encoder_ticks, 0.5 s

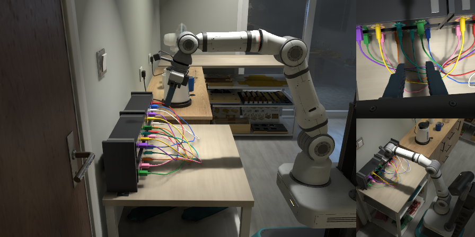R joints -3 17 73 -2 71 7, 653 27 261, 32 -2 -95, -5 -100 0, 30. Torso joints 275. Base. Camera 637 1154 624, -2 -93 -36, -100 2 -1
2010,2241,2882,2023,2859,2122,30,275,0,0,2048

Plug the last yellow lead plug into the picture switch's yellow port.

2097,2150,2898,2052,2907,2036,30,275,0,0,2048
